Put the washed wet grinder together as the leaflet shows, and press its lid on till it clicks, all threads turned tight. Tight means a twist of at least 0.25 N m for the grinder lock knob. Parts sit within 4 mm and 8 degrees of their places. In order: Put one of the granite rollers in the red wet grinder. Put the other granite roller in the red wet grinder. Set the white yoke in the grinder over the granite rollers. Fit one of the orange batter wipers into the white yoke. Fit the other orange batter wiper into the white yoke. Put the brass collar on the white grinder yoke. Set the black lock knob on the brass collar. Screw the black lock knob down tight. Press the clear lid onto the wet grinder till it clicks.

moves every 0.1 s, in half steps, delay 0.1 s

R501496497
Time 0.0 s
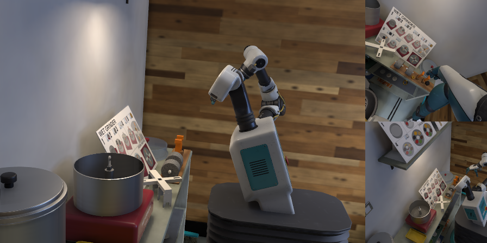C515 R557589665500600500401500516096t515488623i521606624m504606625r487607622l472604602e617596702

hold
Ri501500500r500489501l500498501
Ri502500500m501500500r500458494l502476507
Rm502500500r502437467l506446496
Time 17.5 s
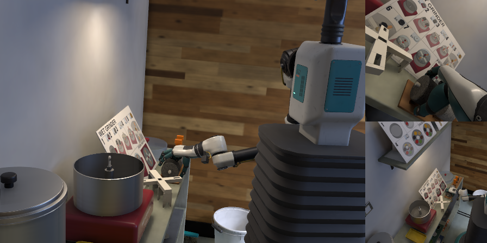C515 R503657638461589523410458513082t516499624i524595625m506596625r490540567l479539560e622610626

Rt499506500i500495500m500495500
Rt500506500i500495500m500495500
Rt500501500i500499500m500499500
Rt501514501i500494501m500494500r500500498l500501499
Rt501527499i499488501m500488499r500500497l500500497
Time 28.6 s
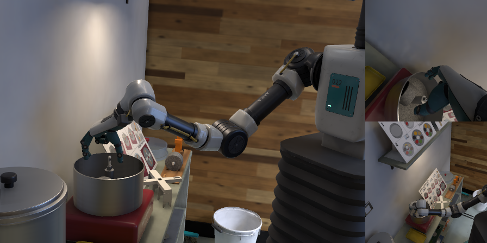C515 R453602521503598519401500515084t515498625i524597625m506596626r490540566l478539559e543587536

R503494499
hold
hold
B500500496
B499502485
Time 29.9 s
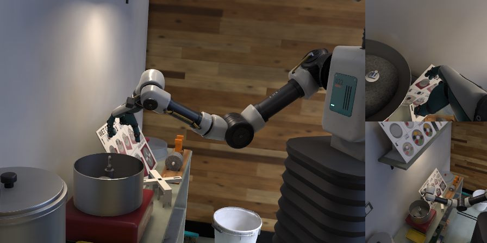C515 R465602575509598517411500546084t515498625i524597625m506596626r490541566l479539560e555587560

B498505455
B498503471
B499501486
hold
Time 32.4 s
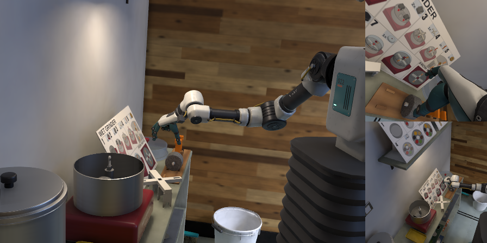C515 R500631651504596528403497524092t515493625i524601625m506600626r490541566l479539560e604581632

R538514529494486496500
R519506511496492498500
hold
hold
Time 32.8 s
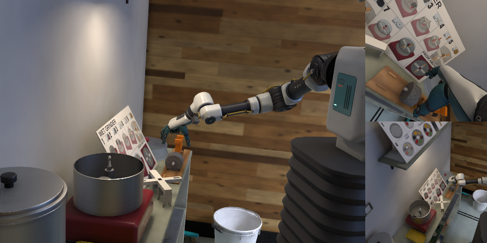C515 R506634657503597526401500514092t515493625i524601625m506600626r490541566l479539560e608572638

R500496498
hold
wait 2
R500534506
R497568514
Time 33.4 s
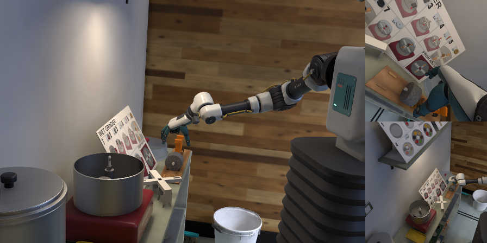C515 R506634657503597526401500514092t515493625i524601625m506600626r490541566l479539560e608575637

R497584514
R497572514
R501560512
R503550512
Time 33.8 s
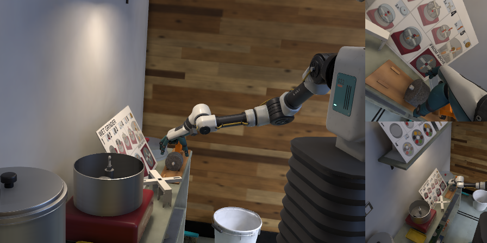C515 R505651661504597525401500514092t515493625i524601625m506600626r490541566l479539560e604587626

R503532508
R504516502
R502502498
hold
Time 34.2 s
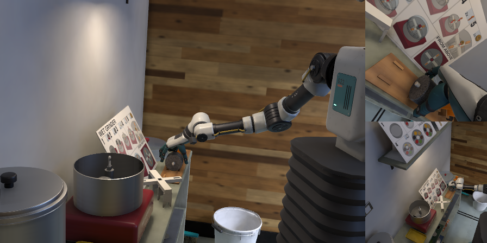C515 R506657662504597525401500514092t515493625i524601625m506600626r490541566l479539560e603590624

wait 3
Rt500504500i500495500m500496500
hold
Rt500503500i500496500m500496500
Rt500503500i500496500m500496500
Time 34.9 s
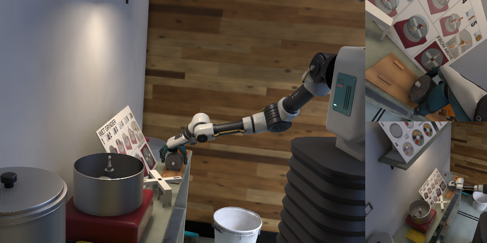C515 R506657662503597526401500514084t515497625i524595626m506596626r490541566l479539560e603590624

Rt500503500i500496500m500496500
Rt500503500i500496500m500495500
Rt500503500i500496500m500495500
Rt500503500i500496500m500495500
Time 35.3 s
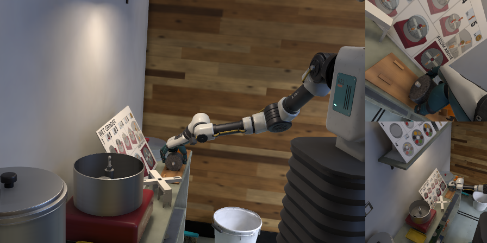C515 R506657662503597526401500514075t515501625i524591625m506591626r490541566l479539560e603590624

Ri500501500m500501500
Rt500510500i500495500m500495499r500500499l500500499
Rt501523499i499488500m500488498r500500497l500500497
Rt502533497i499482499m500482497
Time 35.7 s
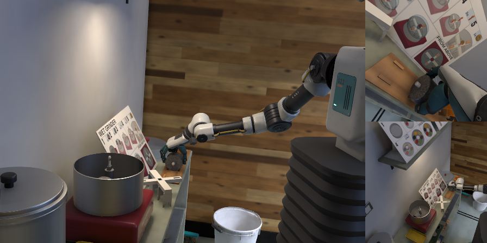C515 R506657662504597526401500514072t515504625i524590625m506590625r490541565l479540558e603590624

Ri499483500r500500497l501500497
R502490498t501534496i499481499m500481497r500500497
R502466500l501501498
R498436498502500498500r500500497l500500498
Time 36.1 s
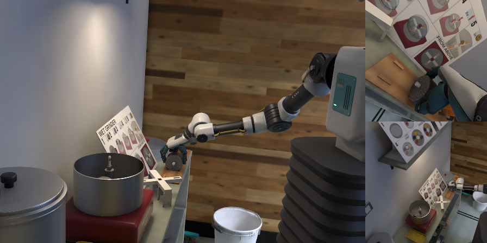C515 R506657662504597525401500515070t516504625i524589625m507589625r490540562l479540555e603590624

R489412487504502496500
R482404475505506492500m499483497r500501497l500500498
R469400460507508488500
R458400447511512485500
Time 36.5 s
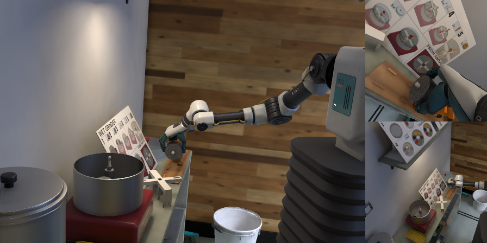C515 R503638659509595528402504518070t515503625i524588625m506589625r490541558l479540553e601584629

R457404435509514485500r500501498l500501499
R459406431507516486500
R461412425505514488500
R462418419501514492500r499501499l500501499
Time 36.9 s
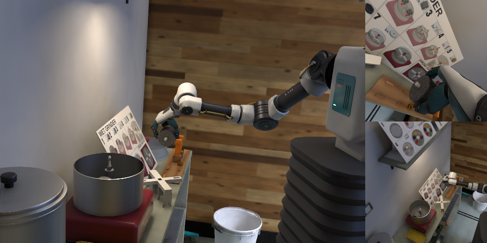C515 R494621646522592531405513529070t516503625i524588625m506589625r490542557l478541552e585588616

R462426413498512496500
R460434409496512498500
R461446405496508498500
R459450403496504500500
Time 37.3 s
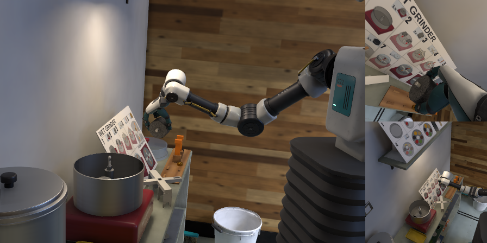C515 R485608627526593527408516536070t516503625i524588625m506589625r490543556l478542551e569588597

R459458401496500502500
R459462399496500504500
R459468397496496506500
R459470397498494506500
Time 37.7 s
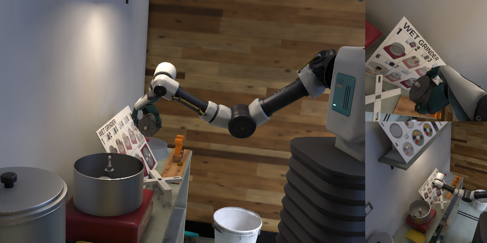C515 R476602607524594524408515535070t516503625i524588625m506589625r489543556l478542551e559584580

R461474397497492508500
R461474393497492508500
R465478393499490508500
R468478391499488508500
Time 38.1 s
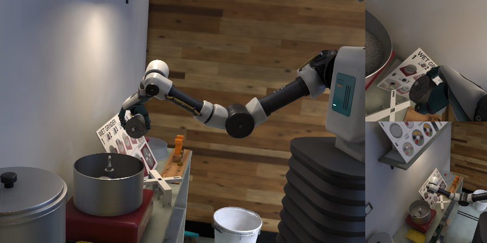C515 R467598585518595525405511529070t516503625i524588625m506589625r489543556l478542551e555580564

R472480392499486510500
R472478390499486512500
R474482390499484510500
R475482394499484510500
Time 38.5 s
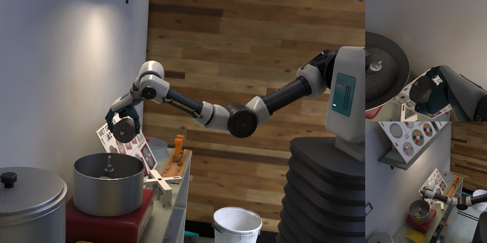C515 R460596563509596526402504519070t516503625i524588625m506589625r489543556l478542551e554576550

R482484419499488508500
R490488447500494506500
R496490476
R501492492
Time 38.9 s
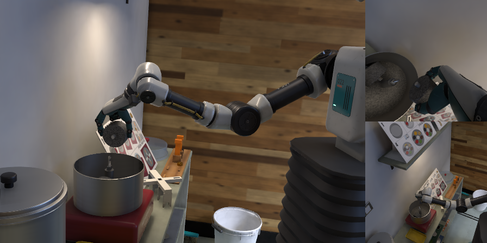C515 R456594551504596526401500514070t516503625i524588625m506589625r489543556l478542551e553572544

hold
hold
hold
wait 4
R506528496498498500500
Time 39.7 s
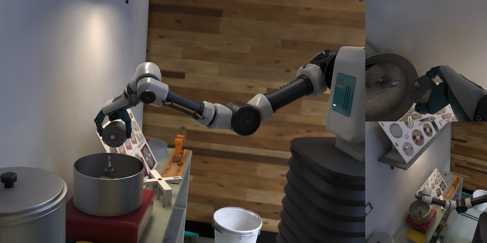C515 R456594551504596526401500514070t516503625i524588625m506589625r489543556l478542551e553572544

R506562496
R506584498
R502578498
R504580498
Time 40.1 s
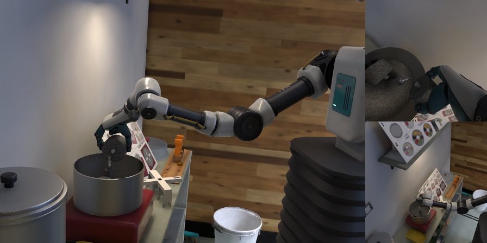C515 R457610551504597525401501513070t516503625i524588625m506589625r489543556l478542551e557578545

R504580498
R504566498
R504548498
R502530498
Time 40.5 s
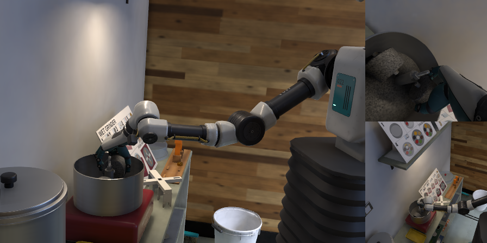C515 R457626551504597525401501513070t516503625i524588625m506589625r489543556l478542551e558581546

R502520498
R502508498
R502502498
hold
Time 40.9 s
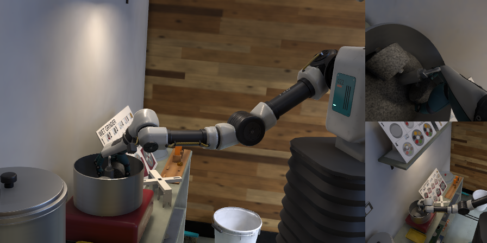C515 R457630550504597525401500513070t516503625i524588625m506588625r489543556l478542551e558581546

hold
R504498500t501527498i499487500m500487499
Rt500509500i500495500m500496500
Rt500499500i500501500m500501500
Rt500497500i500503500m500503500
Rt500495500i500505500m500505500
Rt500494500i500507500m500507500r500500503l501498502
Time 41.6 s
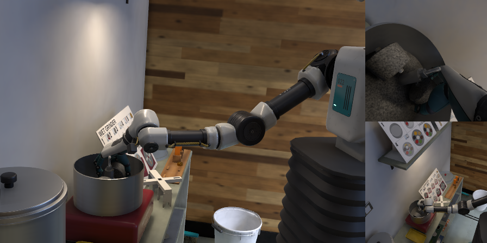C515 R457630551504597525401500513076t516500625i524591625m507592625r489543556l478542551e558581546

Rt500498500i500505500m500505500r500499504l500499503
Ri499502500m500502500r500498507l501498506
Rr500499504l500499504
Rr500501503l500500502
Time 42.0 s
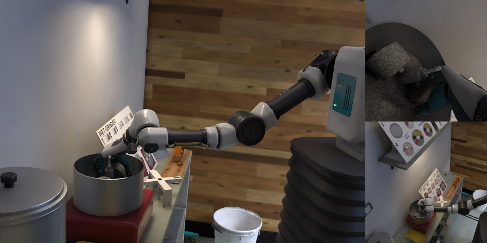C515 R457630551504597525401501513085t516497625i524597625m507597625r490541562l478540556e558581546

Ri500499500r500500502l500500502
R502496498
Rr500500502
R502490498r500500502l501500501
R502458498l501500501
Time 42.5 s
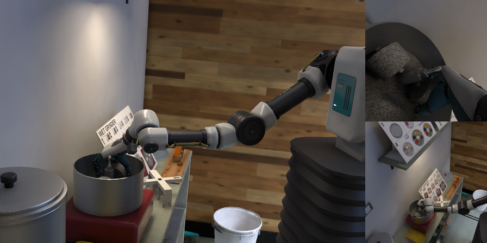C515 R457630551504597525401501513084t516498625i524596625m507597625r490541565l478539558e558581546

R502424498r500499501
R502404498
R506404500
R509406513
